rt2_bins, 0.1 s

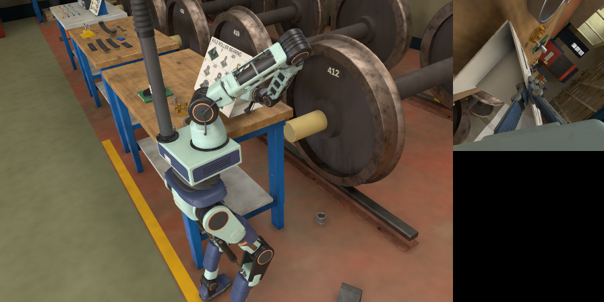R 353 308 994, -4 97 -22, -87 7 49, 2. Base. Camera -524 -1062 1730, 42 72 -55, 83 -56 -9

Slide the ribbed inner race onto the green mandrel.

0 128 128 126 128 128 128 255 128 128 128
